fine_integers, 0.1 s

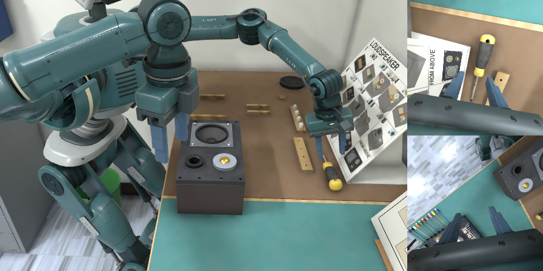R 382 -311 309, 0 1 -100, 5 100 1, 56. L 644 114 69, 24 7 -97, -91 -32 -25, 46. Base. Camera 610 -732 656, -31 76 -57, 93 38 0
38172,-31148,30875,-787,-31357,-141,5642,64386,11358,6904,-23945,16910,-2273,4639,0,0,0

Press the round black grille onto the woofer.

38172,-31151,30873,-789,-31356,-136,5642,62573,16324,7190,-24136,17041,-2016,8639,6,-9,-1
